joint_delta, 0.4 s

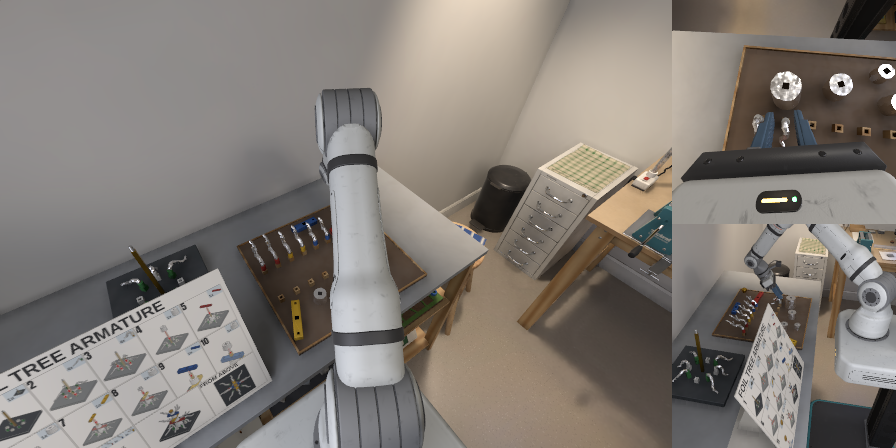R joints 30 53 91 -23 67 -25, 446 -314 71, -57 -9 -82, -17 99 2, 28. Torso joints 529. Base. Camera -10 105 781, 57 -39 -72, -57 -82 0

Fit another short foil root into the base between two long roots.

R500524497496481509500 B500500500
